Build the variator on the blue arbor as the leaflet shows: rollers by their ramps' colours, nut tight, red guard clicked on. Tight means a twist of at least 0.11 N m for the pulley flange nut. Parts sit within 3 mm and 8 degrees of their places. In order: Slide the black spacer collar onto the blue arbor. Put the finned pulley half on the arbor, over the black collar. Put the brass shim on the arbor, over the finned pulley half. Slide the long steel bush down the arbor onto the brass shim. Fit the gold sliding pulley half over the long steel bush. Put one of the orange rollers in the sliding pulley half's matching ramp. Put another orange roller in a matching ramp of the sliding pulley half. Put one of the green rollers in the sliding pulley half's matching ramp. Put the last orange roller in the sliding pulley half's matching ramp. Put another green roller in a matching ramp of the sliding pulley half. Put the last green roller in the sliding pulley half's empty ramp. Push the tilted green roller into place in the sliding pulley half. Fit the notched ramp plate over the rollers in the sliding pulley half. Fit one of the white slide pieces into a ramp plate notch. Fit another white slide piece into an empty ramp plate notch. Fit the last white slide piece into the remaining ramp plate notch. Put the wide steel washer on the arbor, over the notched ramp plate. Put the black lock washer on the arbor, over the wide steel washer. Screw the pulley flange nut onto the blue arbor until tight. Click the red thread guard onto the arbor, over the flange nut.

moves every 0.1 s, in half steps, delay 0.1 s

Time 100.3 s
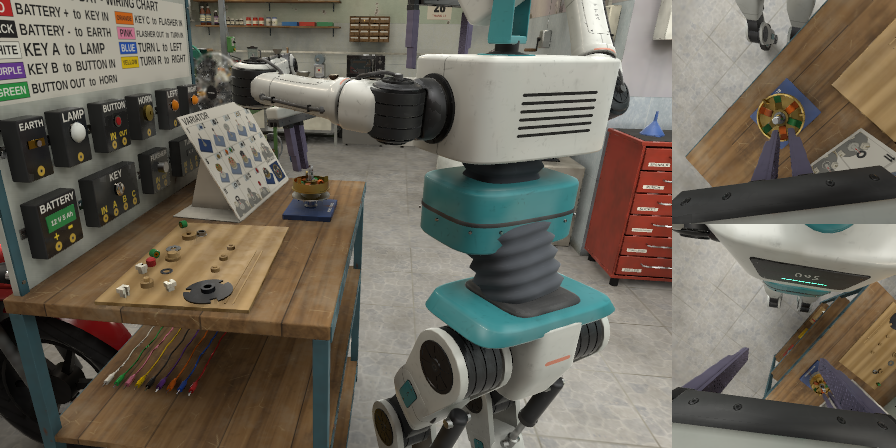C522 R557515536500600500409500459128e630463542 L476581568516599499431511429016e457520492

L433502423500474502500
L430514420498466502500
L430520420497460503500
L430522420497454505500e475504407
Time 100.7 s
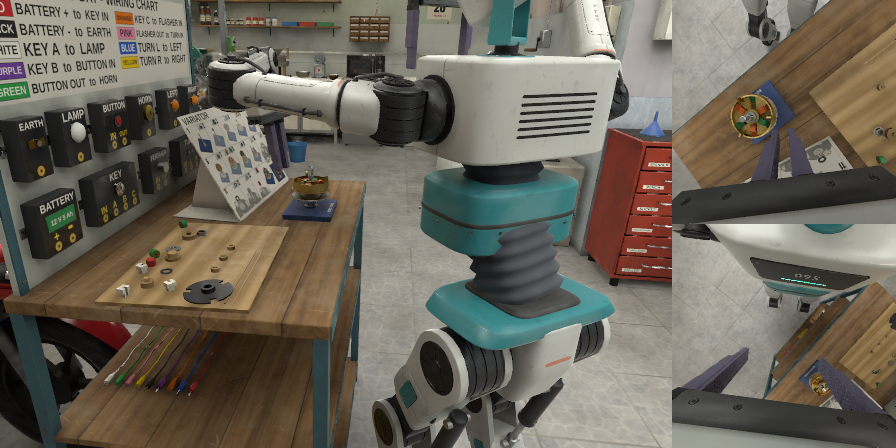C522 R556515536500600500409500459128e630463542 L463581554514599502445510417016e450522477

L430522420497448505500
L428520420497444505500
L428520418497444505500
L430520418495442505500
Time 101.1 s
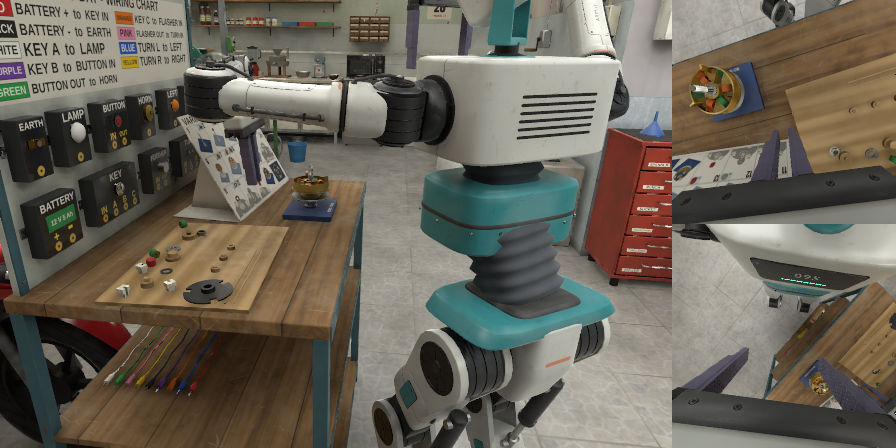C522 R557515536500600500409500459128e630464542 L447585536509599506480507402016e445524457

L430520418495442503500
L428522418495442503500
L428522418495442503500
L430520418495444503500
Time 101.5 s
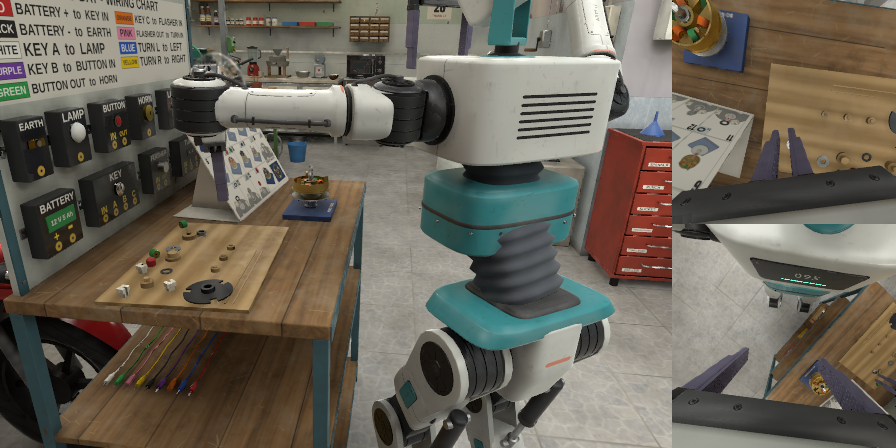C522 R557515536500600500409500459128e630464542 L432590518504600506524505403016e445527441

L430518418495448503500
L430520418494452501500
L435520423494458501500
L441520429494468501500
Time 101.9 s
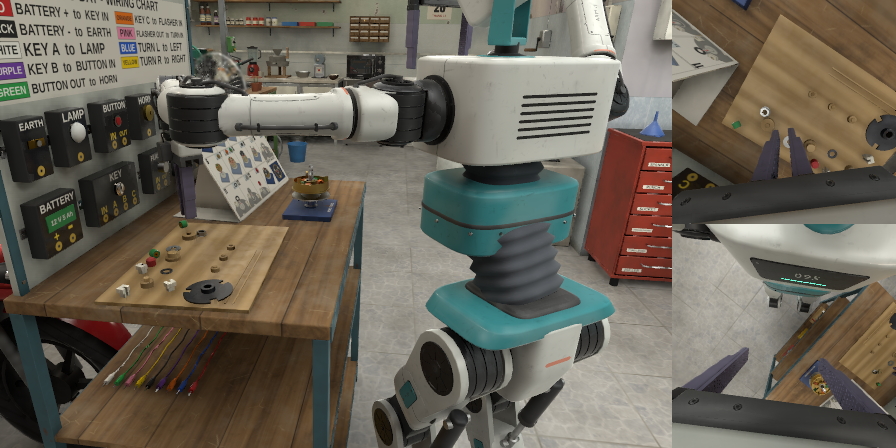C522 R557515536500600500409500459128e630464542 L416594500501600503560502420016e448528430

L449520438496476501500
L455522447498482500500
L466526461498490500500
L483528479
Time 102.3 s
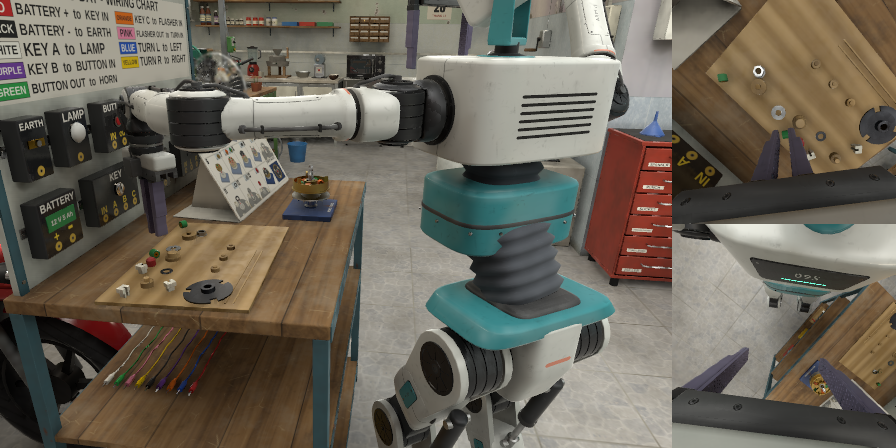C522 R557515536500600500409500459128e630464542 L404599486501600500575500434016e449529426

L494522493
L498510498500500502500
hold
hold
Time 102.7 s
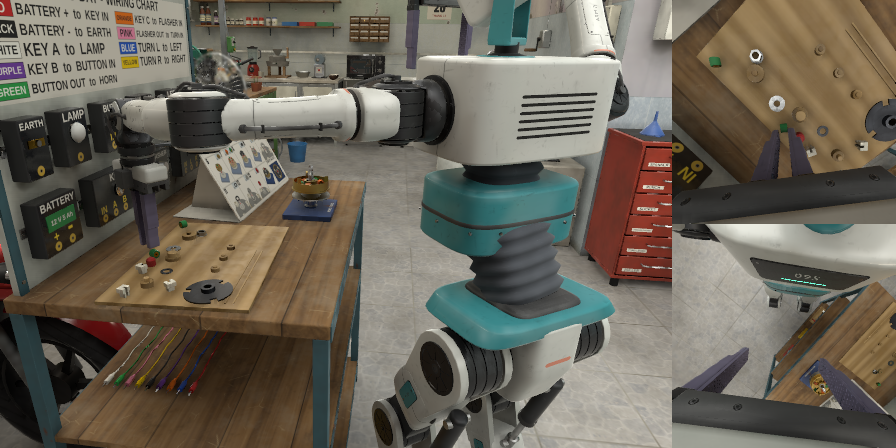C522 R557515536500600500409500459128e630464542 L402603483500600500576500435016e449529425

hold
L502508502
L502516502
L502520500
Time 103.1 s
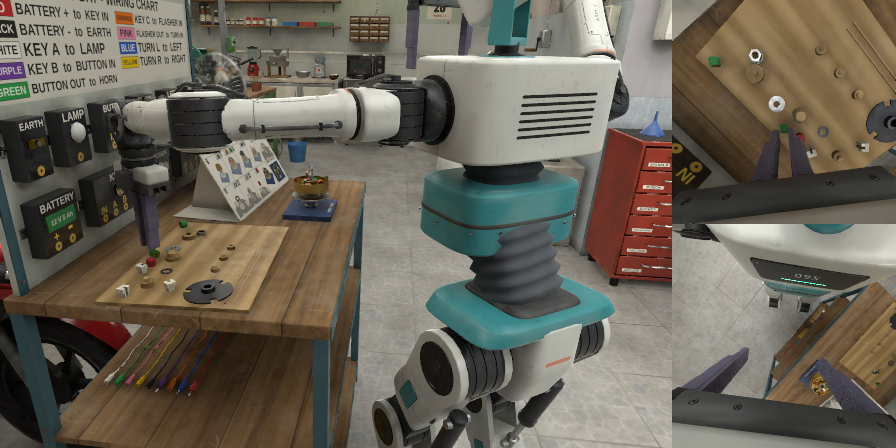C522 R557515536500600500409500459128e630464542 L402605483500600500576500435016e449529425

L500518500
hold
L500502500
L500500500500500500492
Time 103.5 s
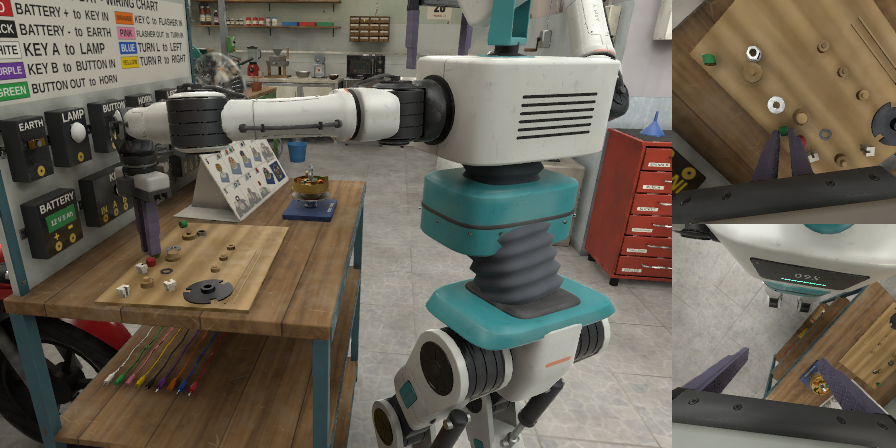C522 R557515536500600500409500459128e630464542 L402607483500600500576500435016e449530425

hold
hold
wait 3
L500498500500500500495
L500488500
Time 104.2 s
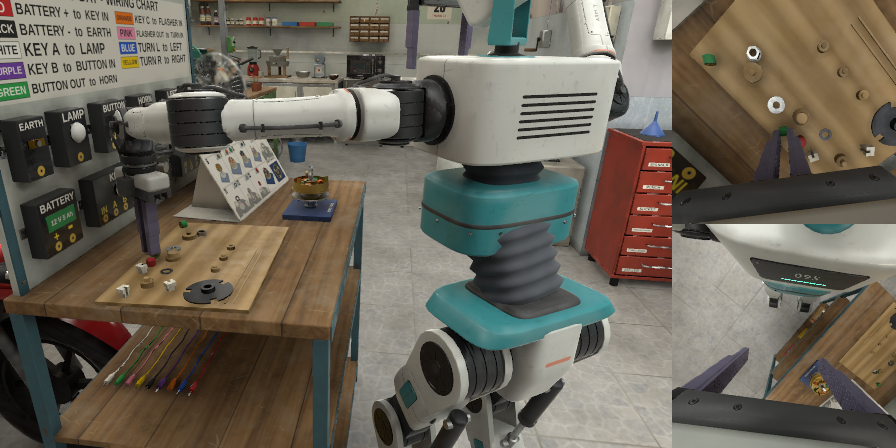C522 R557515536500600500409500459128e630464542 L402607483500600500576500435013e449530425

L505474503
L521458522
L541450544500498500500
L557454563498494500500
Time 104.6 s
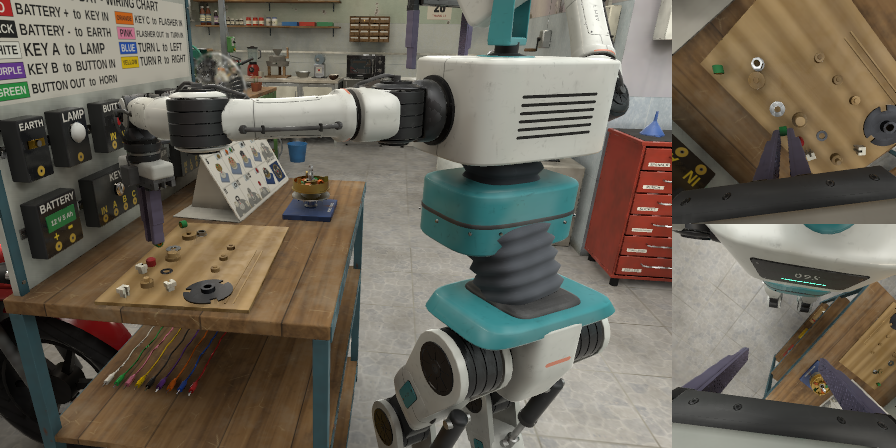C522 R557515536500600500409500459128e630464542 L405601486500600500576501436013e449529425

L568462573498492502500
L571468576498492502500e490490535
Re500496502 L571470576498490502500e487484544
L571470578500488502500
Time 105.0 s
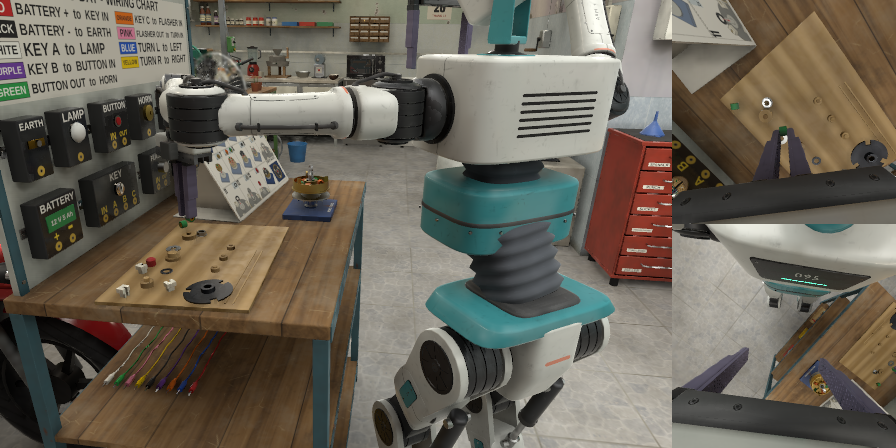C522 R557515536500600500409500459128e630463542 L420592502497600499580502440013e447528431

L571468578499486504500
L573470576499486504500
L571470576499486504500
L571470578498484502500e498480582
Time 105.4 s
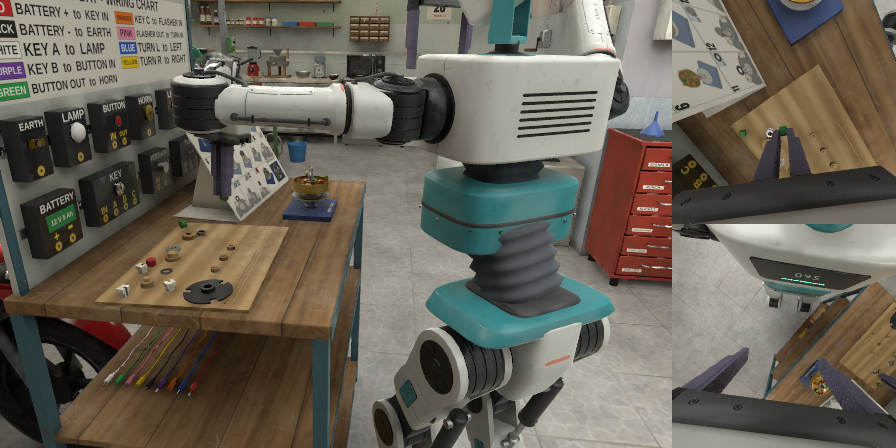C522 R557516536500600500409500459128e630463542 L436585519493600498586505449013e445525444

L571470578498484502500e505472583
L571468576499486504500
L570468574497486505500
L573470576499486504500
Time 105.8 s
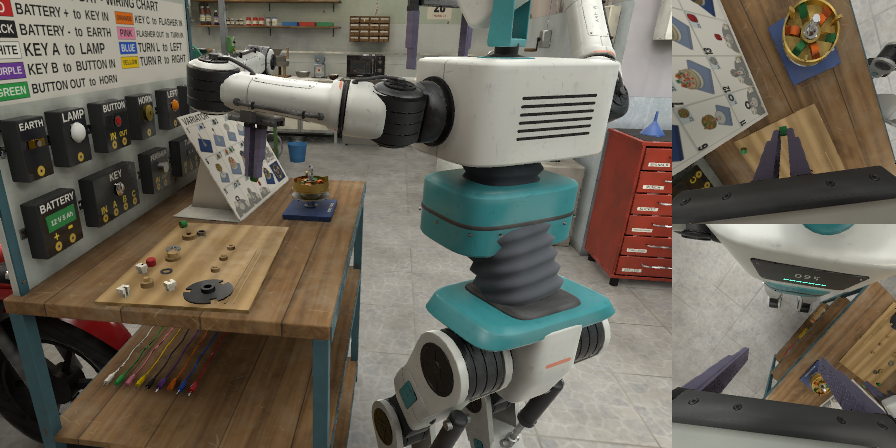C522 R557516536500600500409500459128e630464542 L452578536490599495591507459013e446520462

L571470576499486504500
L571470576498488502500
L571470576498488502500
L566474571499490504500e549478581
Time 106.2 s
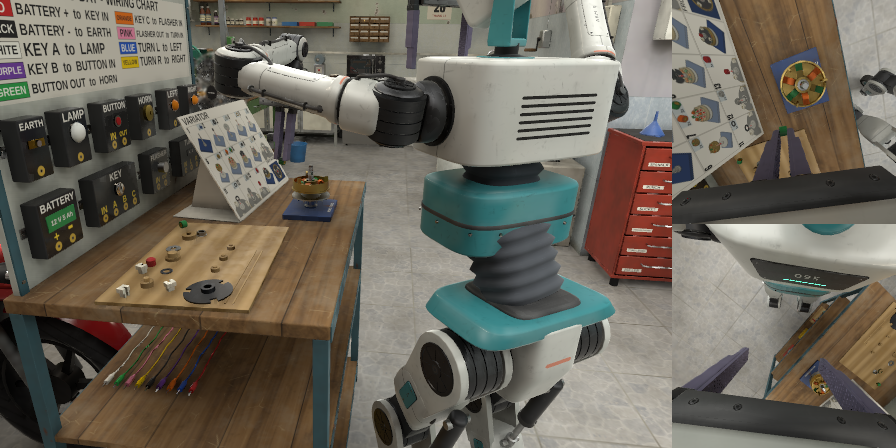C522 R557515536500600500409500459128e630464542 L467572552489599492595508469013e453516483

L559480562501492504500e549480571
L551494554500494502500e546488557
L543508546
L533526538
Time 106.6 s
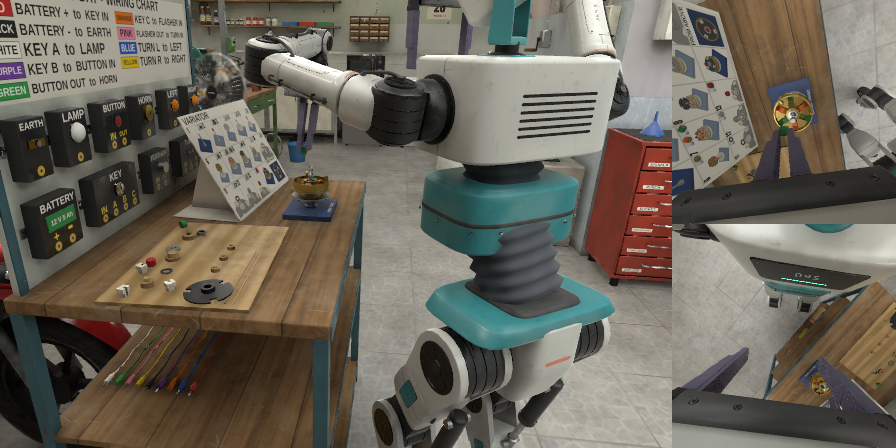C522 R557516536500600500409500459128e630463542 L480569565487599490596510474013e464512500

L525544529
L517556519
L509558512
L505548505
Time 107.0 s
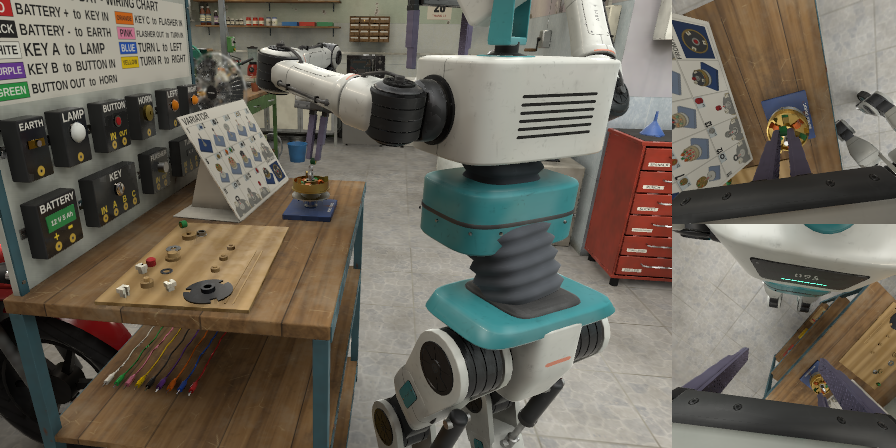C522 R557515536500600500409500459128e630463542 L485579571487599491596510474013e469516506

L502534500
L500518498
hold
hold
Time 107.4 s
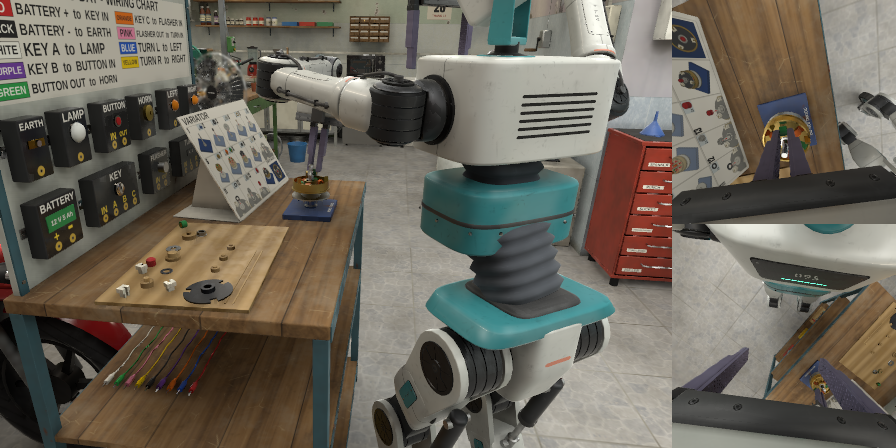C522 R557515536500600500409500459128e630463542 L485585571487599491596510474013e469520507

hold
L500500500500498500500
L500504502500494500500
L500506502
L500508500500496500500
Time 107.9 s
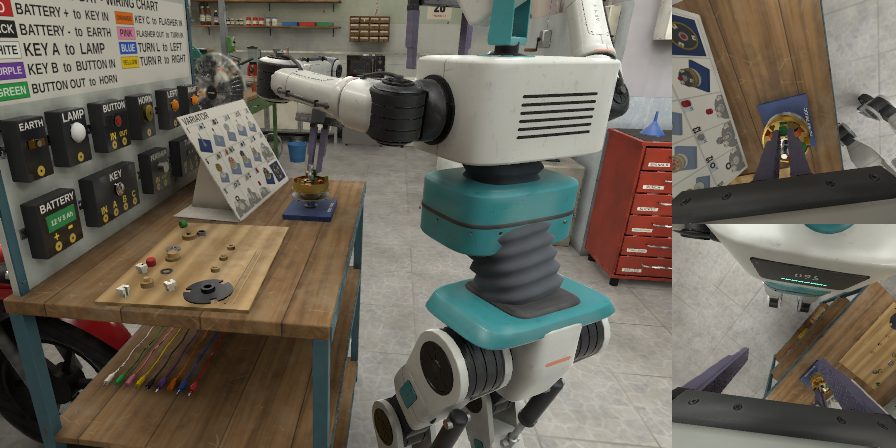C522 R557515536500600500409500459128e630463542 L486586571487599491597510476013e469520507

L498510500
L498510500
L500510500
L500510500
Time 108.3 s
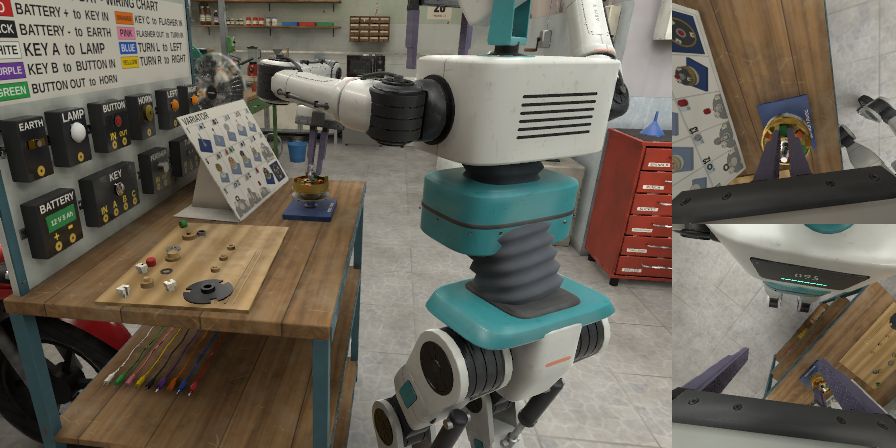C522 R557515536500600500409500459128e630463542 L485588571487599490597510478013e469521507

L498510500
L500508500
hold
L502502500
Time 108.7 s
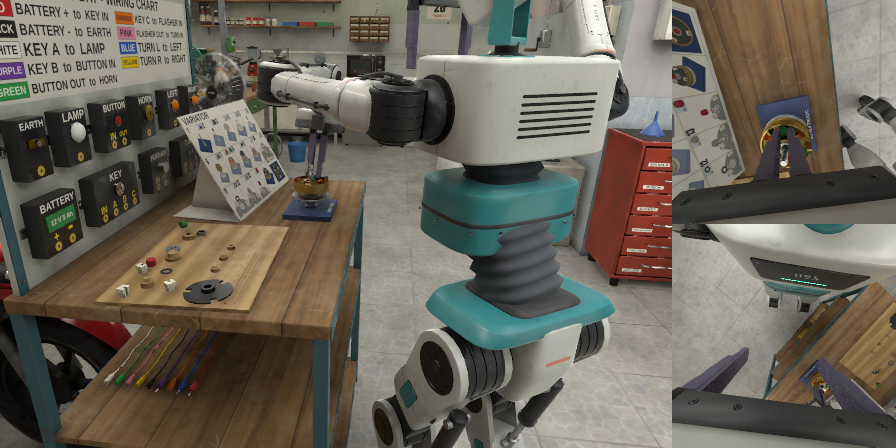C522 R557515536500600500409500459128e630463542 L485590571487599490597510478013e469522507

hold
L500500500
hold
L500500500500500500510
L500500500500500500503
L500494500
L502482502e505484505
L503462503
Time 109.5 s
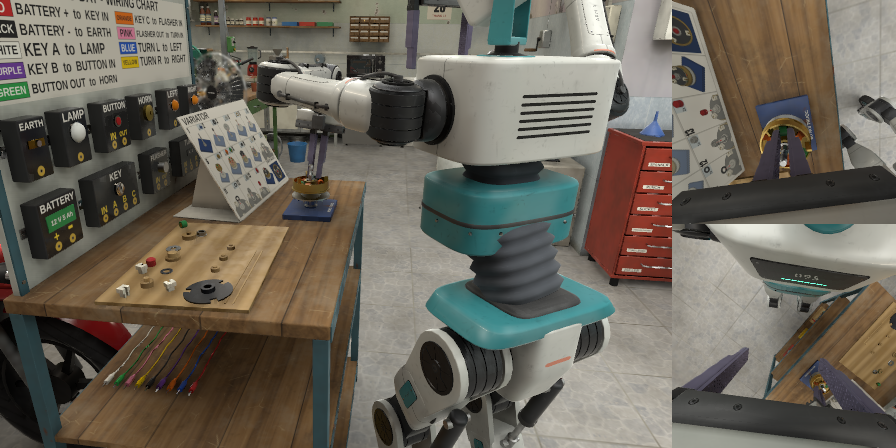C522 R557515536500600500409500459128e630463542 L485589571487599490597510478013e469522507

L502444502
L483442489500500500513
L452458468
L425484449
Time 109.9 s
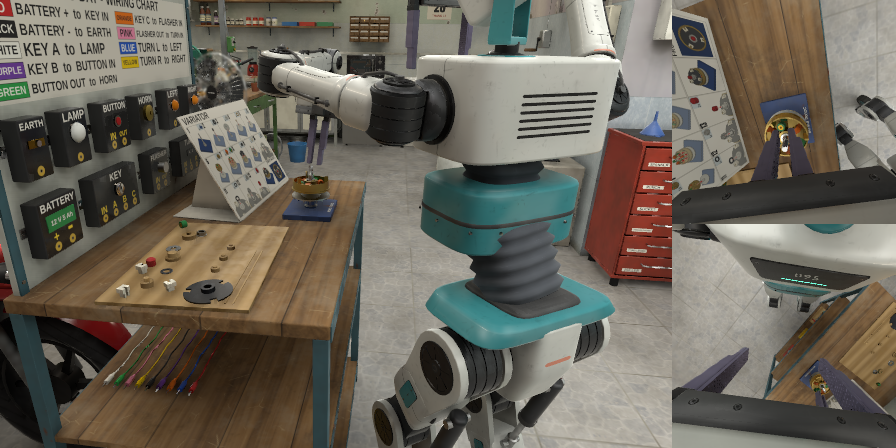C522 R557516536500600500409500459128e630463542 L483578570487599491597511478016e467516504

L415508443e446504436
L415522443e453504437
L415528443
L415528443
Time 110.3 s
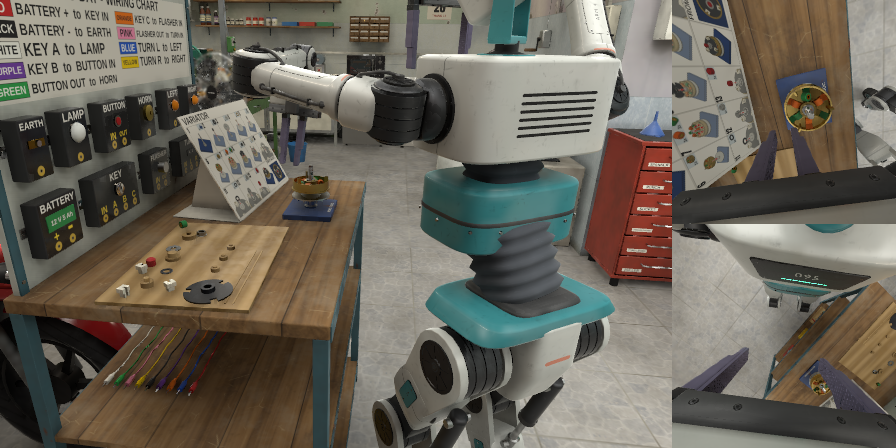C522 R557515536500600500409500459128e630463542 L467579559487599491597510478026e458517493

L415528443
L418528445500494500500
L420526446504484499500
L426524453508472498500
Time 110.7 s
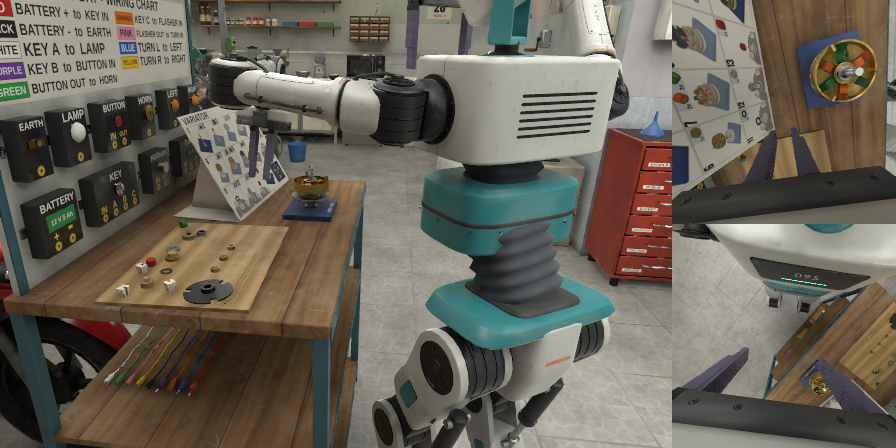C522 R557515536500600500409500459128e630463542 L448585547488599491597510479026e450521479

L438522463511462495500e485508450
L448518471513458495500
L453514474514456497500
L454514478514454499500
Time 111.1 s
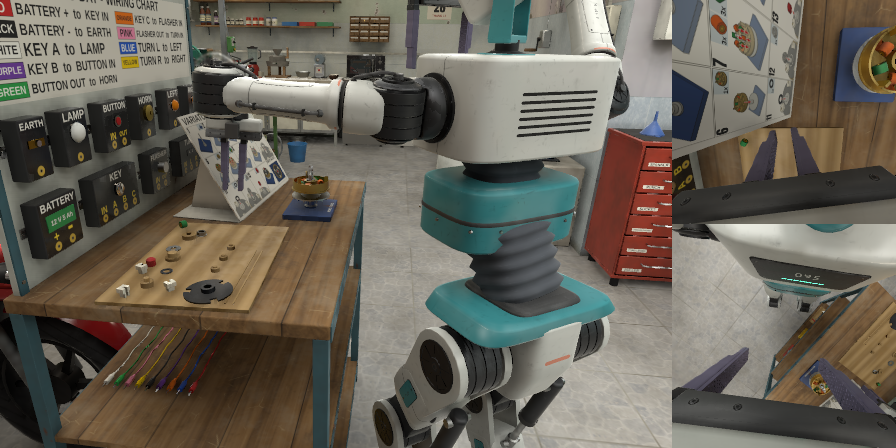C522 R557515536500600500409500459128e630463542 L434590539493600496600507506026e446523467

L454514480515454501500
L453514482515454501500
L451514483513456501500
L447514481513456503500
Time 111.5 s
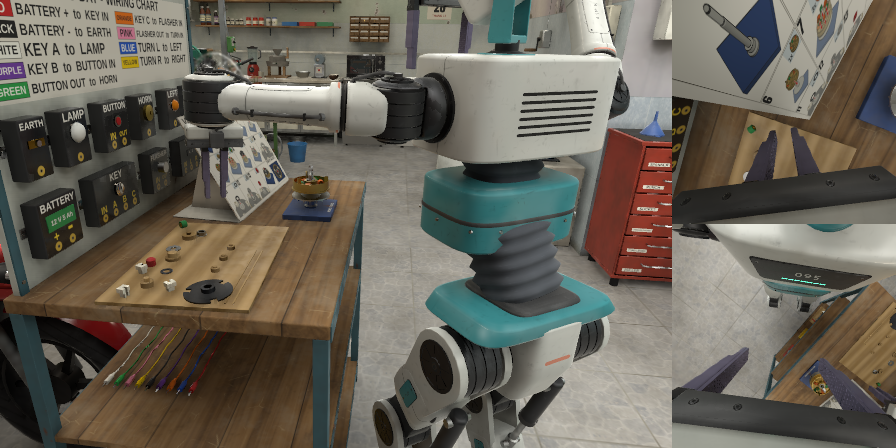C522 R557516536500600500409500459128e630463542 L424593534493600505591504541026e445526458

L443516482513456505500
L440522481513458505500
L441528483512464506500
L454530486507476505500
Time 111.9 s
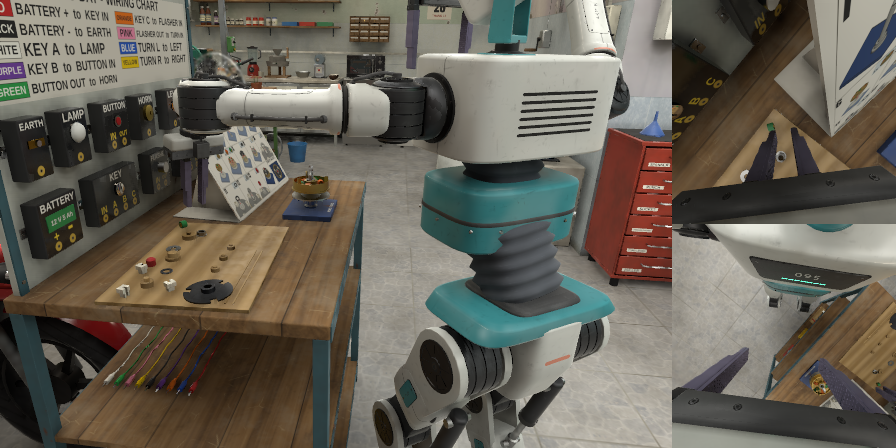C522 R557515536500600500409500459128e630463542 L412597530488599511573501569026e445528452

L477528491
L495520497
L500508500
L500502500
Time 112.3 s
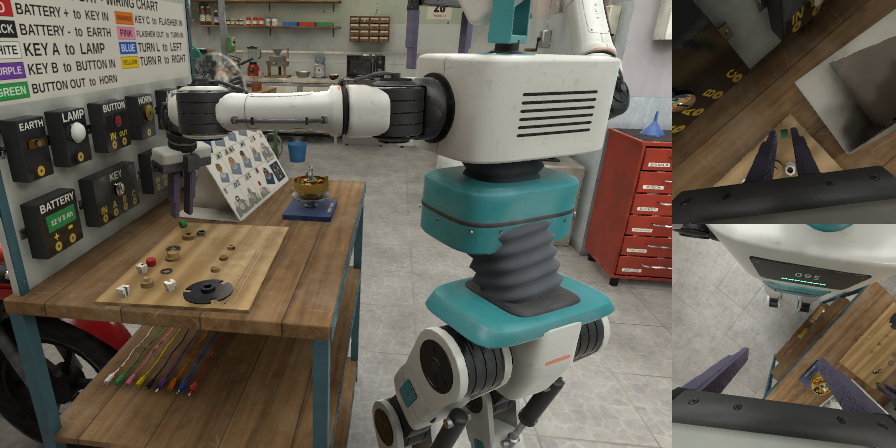C522 R557515536500600500409500459128e630463542 L405603528485598513565500576026e445530450

hold
hold
L500508502500498500500
L498516502
Re500502500 L498520502e500498508
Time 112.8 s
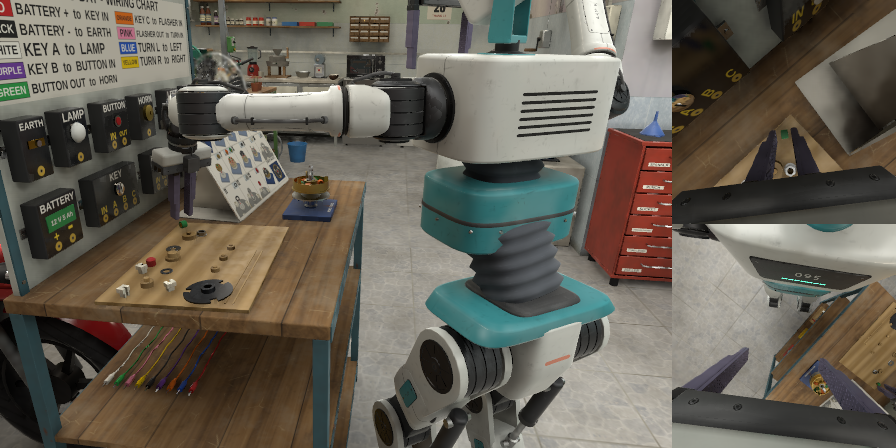C522 R557515536500600500409500459128e630463542 L405604528485598513565500576026e445530451

L498516502
L498508502
hold
hold
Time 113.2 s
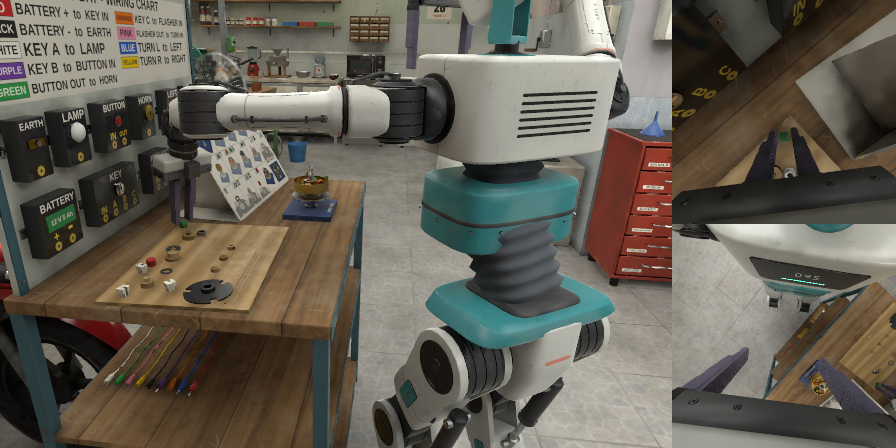C522 R557515536500600500409500459128e630463542 L405607529485598513564500577026e445530452

L500500500500500500481
hold
hold
hold
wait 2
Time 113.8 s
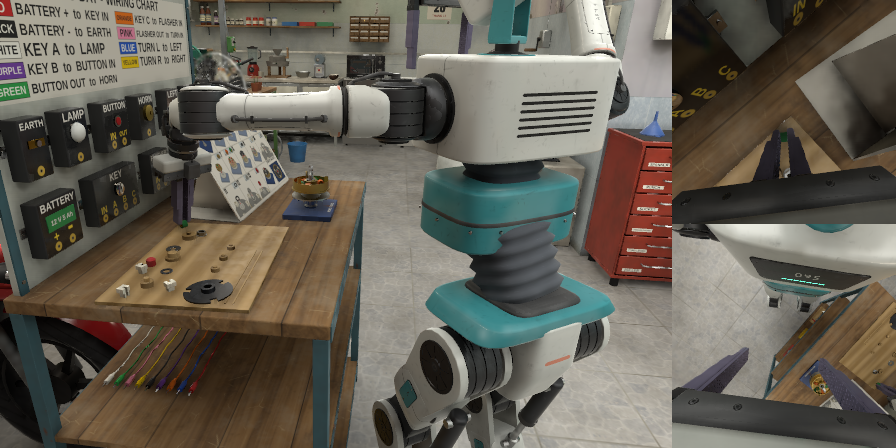C522 R557515536500600500409500459128e630463542 L405607529485598513564500577013e445530452

L500498500
L500488498
L504474499
L520456506
L538444514
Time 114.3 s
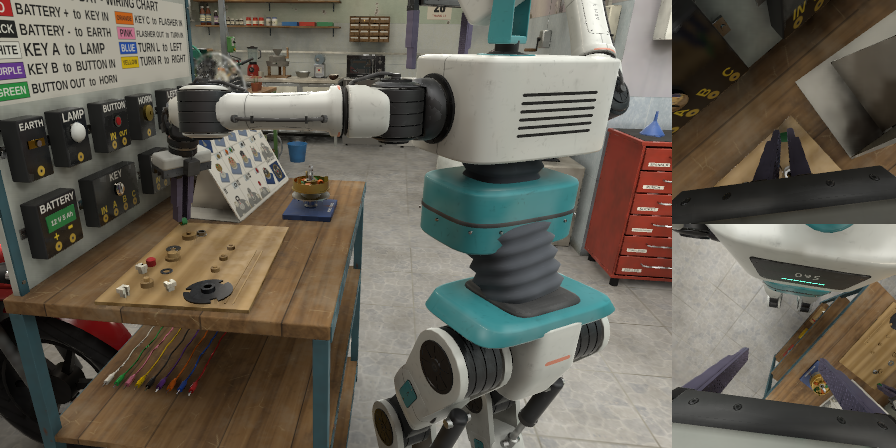C522 R557516536500600500409500459128e630463542 L405604529485598513564500577013e445529451

L561444523500500498500
L579452531
L588458535499502496500
L592462534501504494500e501486522
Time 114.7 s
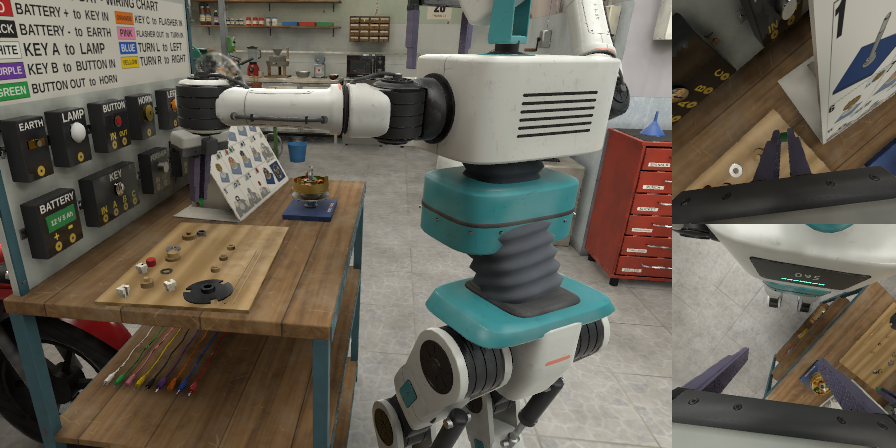C522 R557515536500600500409500459128e630463542 L420592534485598513564499576013e445526452

L592464536501502494500e502482526
L592464536501502494500e502486528
L592464536501504494500e503486532
L592464534502504491500e505486538
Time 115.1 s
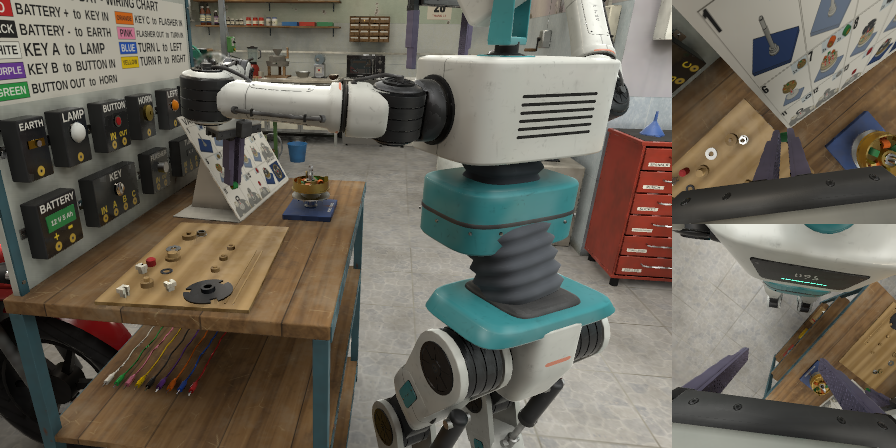C522 R557515536500600500409500459128e630463542 L438584541489598514566497575013e445524457

L590462535e507480539
L592464536501502494500
L592464536501502494500
L590464535501502494500
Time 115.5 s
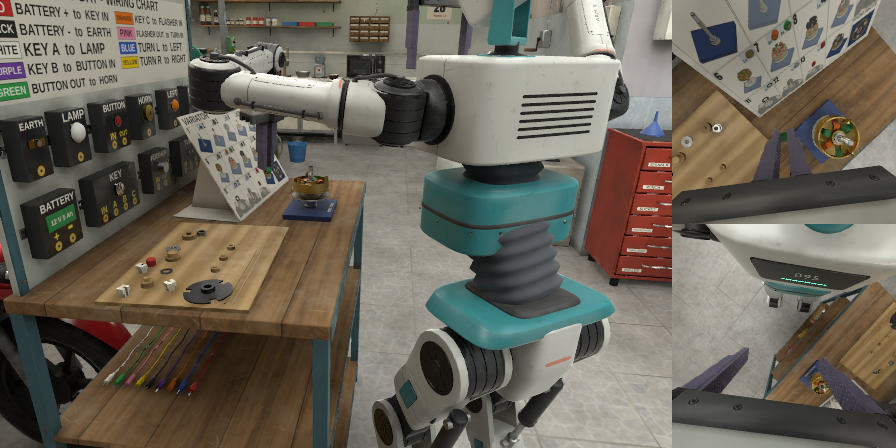C522 R557516536500600500409500459128e630464542 L458576549493599515567493574013e447520466

L583468532501502494500
L575476530501502496500
L565492526
L556508520502502498500
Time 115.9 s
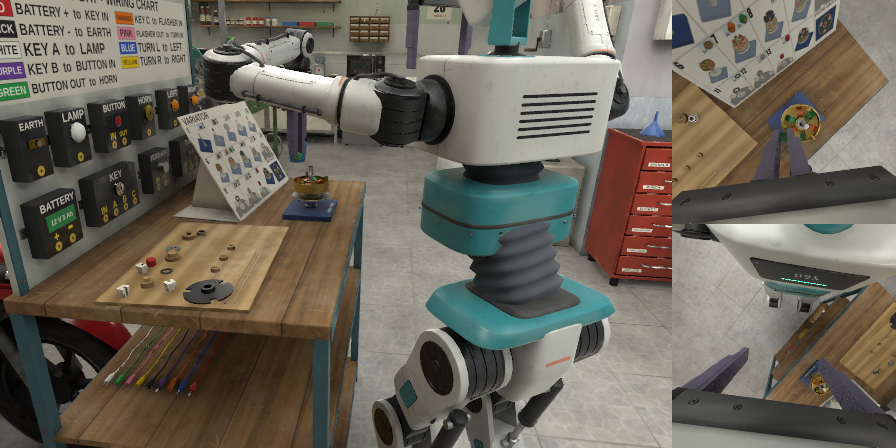C522 R557515536500600500409500459128e630463542 L477570556497599516568491573013e450516477

L543528517e510502524
L530544514
L520552508
L511556504
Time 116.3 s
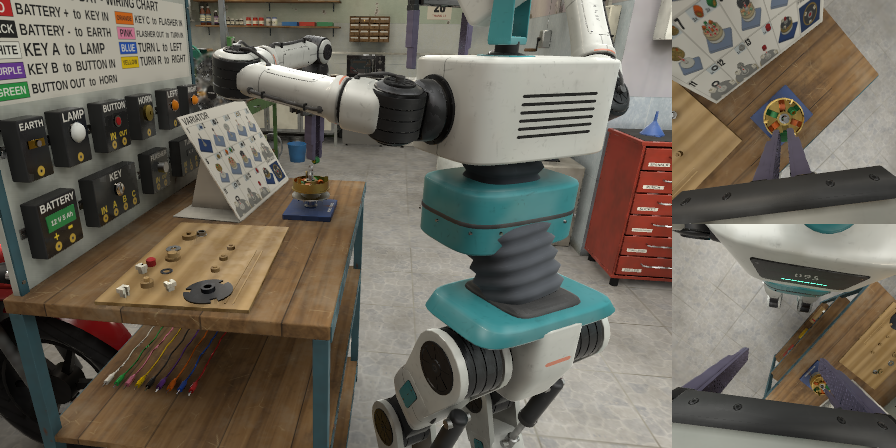C522 R557515536500600500409500459128e630463542 L486575560498599516568490573013e453517483

L502544502
L500530500
L500516498
hold
